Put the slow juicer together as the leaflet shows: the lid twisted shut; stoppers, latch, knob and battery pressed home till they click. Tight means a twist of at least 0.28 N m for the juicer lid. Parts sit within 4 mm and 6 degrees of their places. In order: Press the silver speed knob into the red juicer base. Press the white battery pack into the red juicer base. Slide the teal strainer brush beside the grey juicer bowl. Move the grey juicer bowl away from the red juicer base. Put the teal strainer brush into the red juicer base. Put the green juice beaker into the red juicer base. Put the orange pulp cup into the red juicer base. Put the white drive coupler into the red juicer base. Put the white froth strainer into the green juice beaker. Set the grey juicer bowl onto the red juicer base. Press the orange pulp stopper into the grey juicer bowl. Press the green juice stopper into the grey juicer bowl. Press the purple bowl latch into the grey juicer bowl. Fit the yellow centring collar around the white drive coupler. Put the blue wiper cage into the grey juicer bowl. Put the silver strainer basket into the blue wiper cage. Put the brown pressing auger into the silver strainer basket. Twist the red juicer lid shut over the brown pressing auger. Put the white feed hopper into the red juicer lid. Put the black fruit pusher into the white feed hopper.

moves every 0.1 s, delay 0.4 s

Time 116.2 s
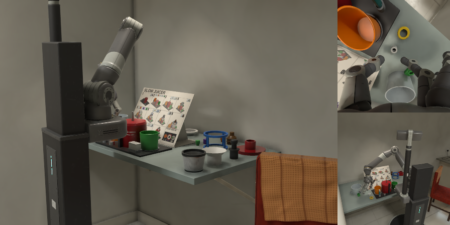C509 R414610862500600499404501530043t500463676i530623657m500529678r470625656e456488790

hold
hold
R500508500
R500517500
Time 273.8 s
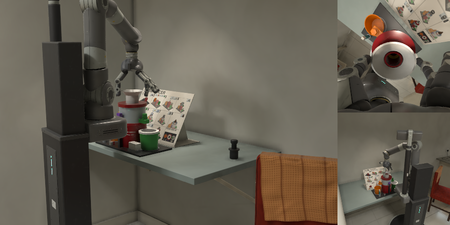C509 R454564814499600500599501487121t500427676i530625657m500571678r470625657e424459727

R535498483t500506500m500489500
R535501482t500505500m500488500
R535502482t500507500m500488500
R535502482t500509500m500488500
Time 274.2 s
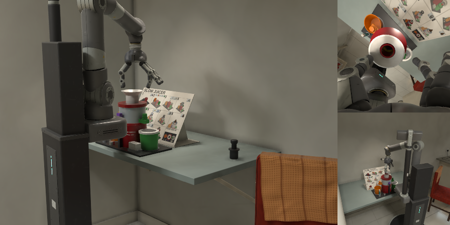C509 R461554811499600500599501487103t500434676i530625657m500561678r470625657e423459723

R535502482t500509500m500488500
R535502483t500509500m500495500
R535502483t500511500m500495500
R534504482t500511500m500496500
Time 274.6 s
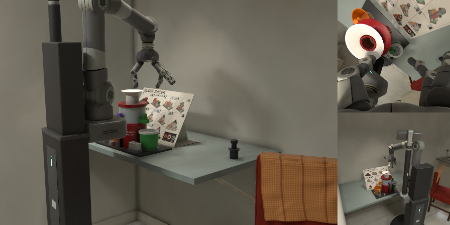C509 R477553803499600500599501487084t500440676i530625657m500548678r470625657e425459723

R534506482t500512500
R535507483500500499500t500502499m500496499r500499501
R535508483t500504499i500496503m500492498r500496504
R534510483t500501500i500501500m500499500r500500501
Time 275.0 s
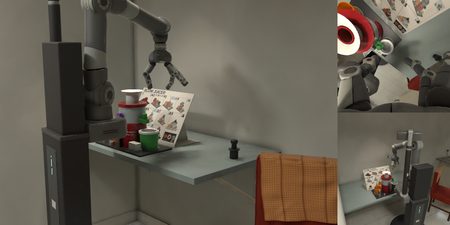C509 R492554795499600500599501487064t500450676i530625657m500538678r470625657e427459727

R533512483t500505500i500499501m500496500r500499501
R533513483500499499500t500503500i500502498m500504501r500501498
R532514483t500503500i500501499
R532515484r500503497
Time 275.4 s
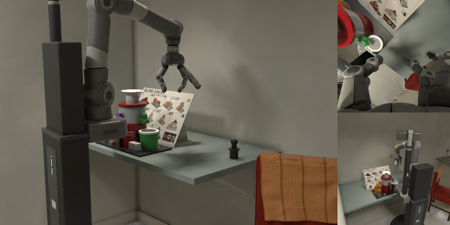C509 R508557788499600500599501487051t500458676i530624658m500533677r470624658e432459732

R532516484
R531518484
R530520485
R530521485r500505496
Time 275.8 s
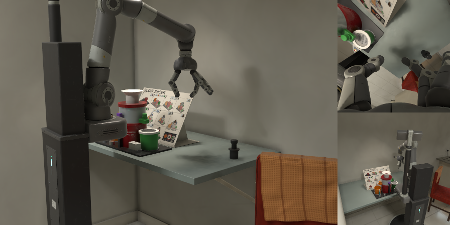C509 R523563781499600500599501488048t500462676i530624657m500533678r470621661e440461740

R529521485
R529521485r500503497
R528522485
R528522485
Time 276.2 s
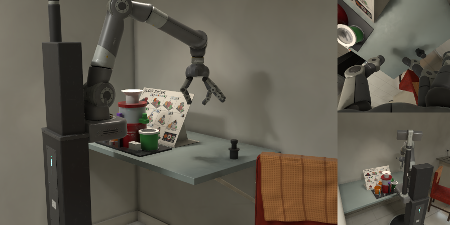C509 R535570774499600500599501488048t500463676i530624657m500534678r470621660e450464747

R529522486
R529522486
R528522486
R528522485
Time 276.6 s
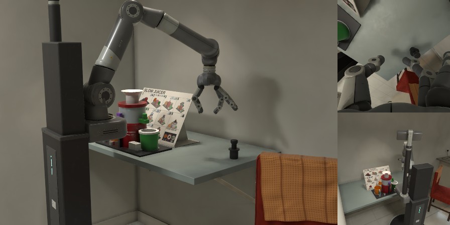C509 R550581767499600500599501488048t500463676i530624657m500534678r470625657e462470753

R528521485
R526520486
R523517489
R517513492e514513502
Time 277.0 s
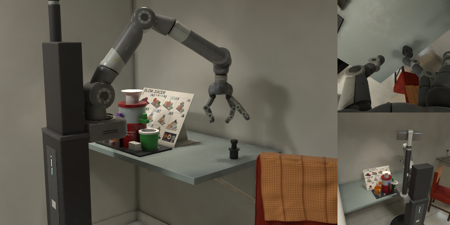C509 R563591761499600500599501488048t500463676i530624657m500534678r470625656e475478755

R511509494
R506504497
hold
hold
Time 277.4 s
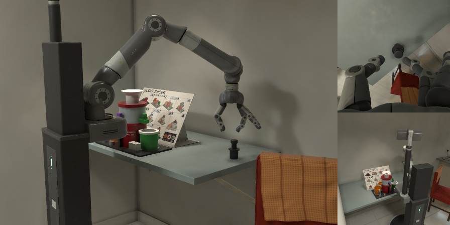C509 R574600755499600500599501488048t500463676i530624657m500534678r470625656e487486755

hold
hold
R499509500500499499500
R499519501
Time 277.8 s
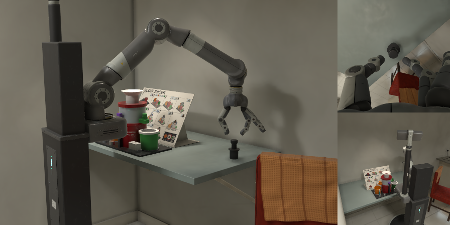C509 R578602754499600500599501488048t500463676i530624657m500534678r470625656e490489756

R500521501
R500519500
R499515499
R500511500
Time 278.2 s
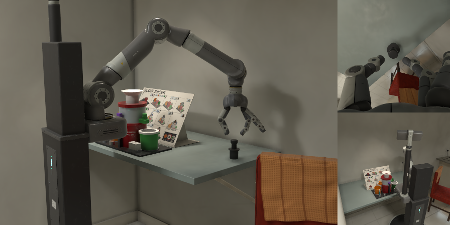C509 R577604754500600500599500489048t500463676i530624657m500534678r470625656e490489756

hold
R500502500
R500500500
Rt500508500m500492500
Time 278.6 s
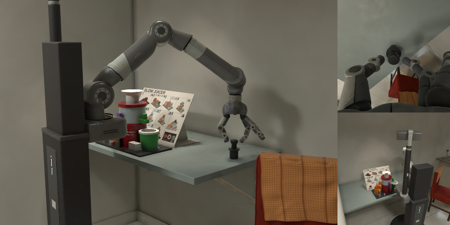C509 R577612754500600500599500489048t500463676i530624657m500534678r470625656e493492757

Rt500512500m500488500
Rt500512500m500488500
Rt500501500m500498500r500499501
Rt500503499i500498502m500494498r500497503
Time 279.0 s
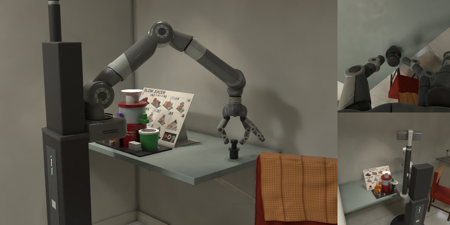C509 R577614754500600500599500489048t500463676i530624657m500534678r470625656e493493757

Rt500507497i500494505m500487495r500493506
Rt500512496i500493506m500482493r500493506
Ri500492506m500484494r500492506
Ri500492506m500484495r500492506
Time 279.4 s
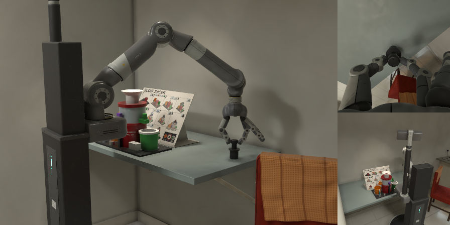C509 R577614754500600500599500489031t500471676i530624657m500526679r470625657e493493757

Rt500511497i500492506r500492506
Ri500492505r500492505
Ri500492505r500492505
Ri500492505r500492505
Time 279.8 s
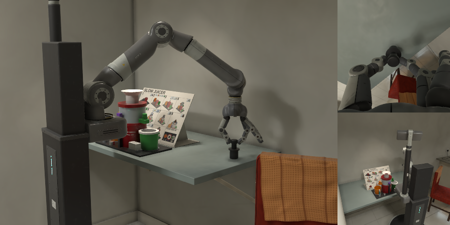C509 R577614754500600500599500489027t500473675i530616664m500523677r470616664e493493757

R499493500i500492505r500492505
R498481501i500492504m500483494r500493504
R491469504500499500500i500493503
R482460509
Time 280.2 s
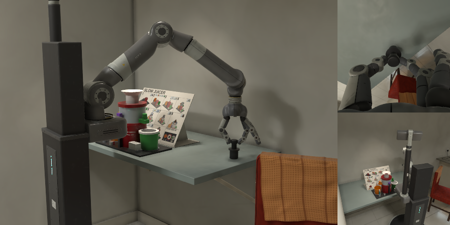C509 R577614754500600500599500489027t500473675i530607670m500524678r470607670e493493757

R473458514500499500500i500497502r500498501
R466461518
R463464519499499501500
R462465519499498501500
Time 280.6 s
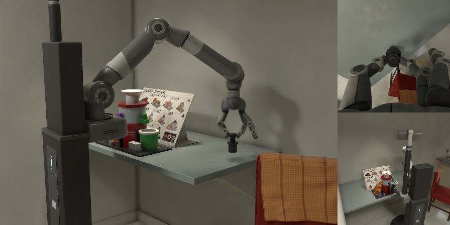C509 R575604755501600500599499490027t500473675i530597675m500524678r470599675e489489756

R462465519
R461464519500499501500
R462464519500498501500
R462465520
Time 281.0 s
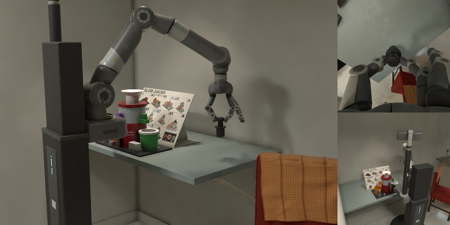C509 R560587763501600500600499491027t500473675i530595676m500524678r470598675e473476755

R461466520500499501500
R460467520500499501500
R460468521500498502500
R459470522499498502500
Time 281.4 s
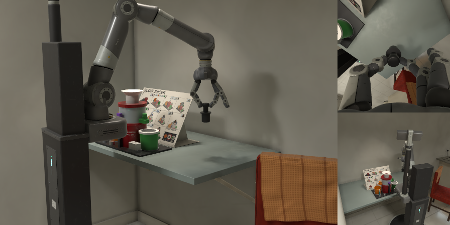C509 R543571771502600500600498494027t500473675i530595677m500524678r470598675e455466749

R457473522499498501500
R455475523
R454477523500499501500
R454479524500498501500
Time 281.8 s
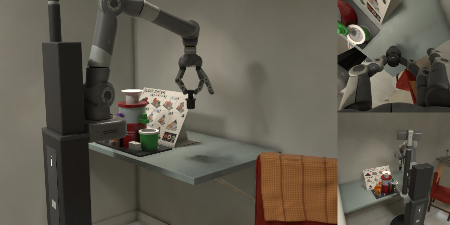C509 R525557779501600500600499496027t500473675i530595677m500524678r470598675e440461740

R453482524500498501500
R453484524500498501500
R453487525500498501500
R452489525500498501500
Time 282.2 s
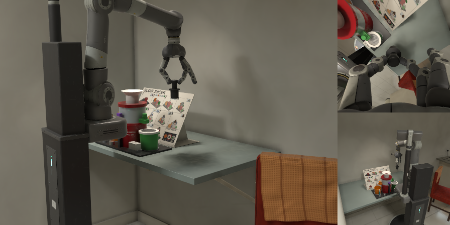C509 R506546789502600500600498498027t500473675i530595677m500524678r470598675e430459729

R451489524500498501500
R452489524500498501500
R453490524500498501500
R454492524
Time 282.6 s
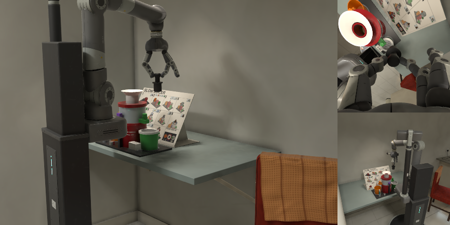C509 R484539800501600500600499501027t500473675i530595677m500524678r470598675e424459722

R463498519500499501500
R477509512
R490513505
R497507501501499501500
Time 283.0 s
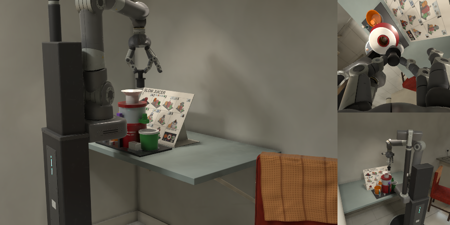C509 R463535810501600500600499504027t500473675i530595677m500523677r470598675e422459720

R500501500
hold
hold
hold
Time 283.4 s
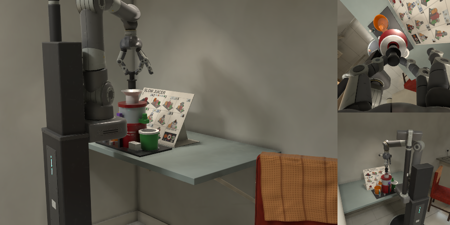C509 R454538814501600499600499504027t500473675i530595677m500523677r470598675e422459721

R500504499
R500509499
R500511499
R500512500
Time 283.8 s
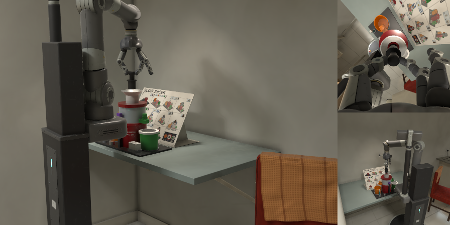C509 R454538814500600500600500505027t500473675i530595677m500523677r470598675e422459721

R500515500
R500519500
R500520500
R500520500
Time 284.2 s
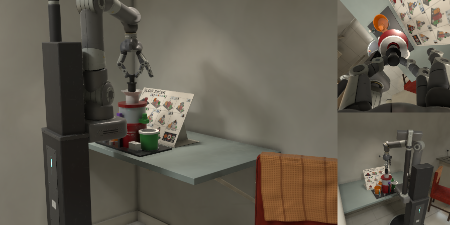C509 R454542814500600500600500505027t500473675i530595677m500523677r470598675e422459721

R500517500
R500514499
R500510499
R500507500
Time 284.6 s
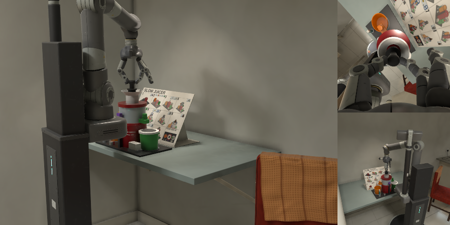C509 R454550814500600500600500505027t500473675i530595677m500523677r470598675e423459723

R500504500
hold
hold
R500500500
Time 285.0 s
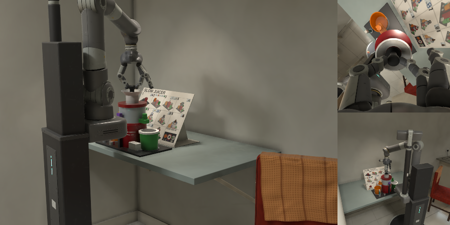C509 R454556814500600500600500505027t500473675i530595677m500523677r470598675e423459724

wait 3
R500500500
Rm500485495r500499500
hold
hold
Rt500508498m500489497r500499500
Rt500502499m500497499r500500501
Rt500499500m500501500r500501500
Rt500498500m500502500
Rt500497500m500503500
Rt500495500i500502499m500505500r500502499
Rt500494500i500515491m500506500r500514492
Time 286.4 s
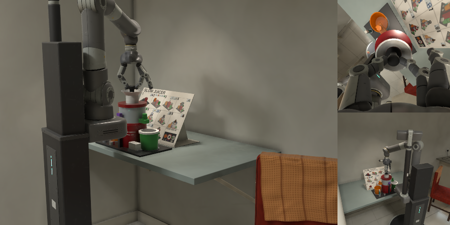C509 R454556814500600500600500505028t500472675i530595677m500524678r470597676e423459724

Rt500496500i500521488r500516490
Ri500520487r500515490
Ri500515489r500514490
Ri500506495r500512491
Ri500504497m500501500r500508493
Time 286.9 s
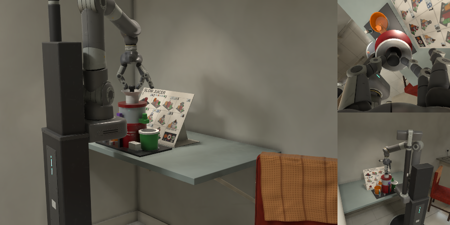C509 R454556814500600500600500505040t500467676i530603672m500530678r470605672e423459724

Ri500505496
Ri500505496r500502498
Ri500505495r500503497
R500497500t500496500i500503497m500504500r500503497
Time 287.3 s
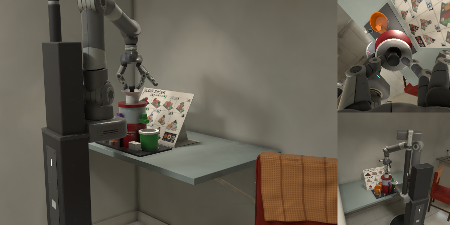C509 R454556814500600500600500505042t500466676i530618663m500532678r470622659e423459724

R501488500r500505496
R501479500t500495500m500505500
R500472499t500489500m500511500r500505496
R500469500r500504496
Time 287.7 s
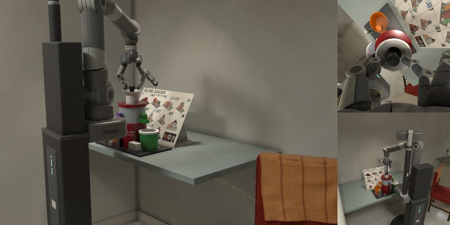C509 R454556814500600500600500505043t500466676i530623658m500532678r470620661e423459724

R500471500r500502498
R500477500
R500488500
hold
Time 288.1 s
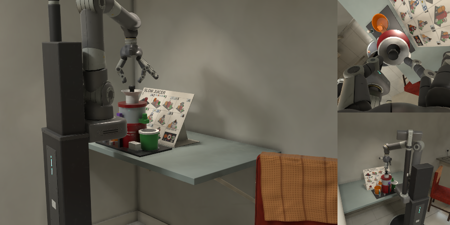C509 R454546814501600501600499505060t500458676i530624657m500541678r470623658e422459722

hold
hold
hold
hold
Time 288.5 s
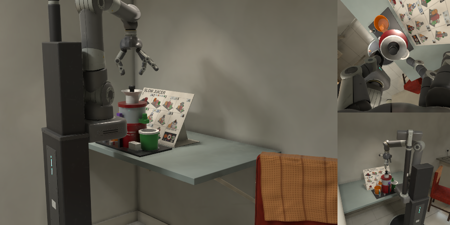C509 R454538814500600500600500505069t500453676i530624657m500545678r470625657e422459721

hold
hold
hold
hold
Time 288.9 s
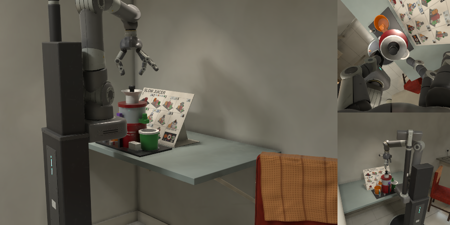C509 R454538814500600500600500505069t500453676i530624657m500545678r470625657e422459721

hold
hold
hold
hold
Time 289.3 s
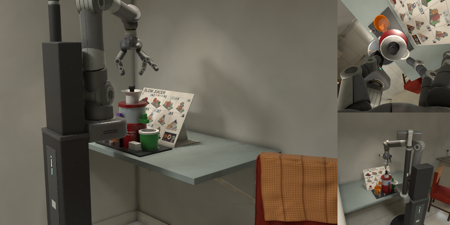C509 R454538814500600500600500505069t500453676i530624657m500545678r470625657e422459721

done
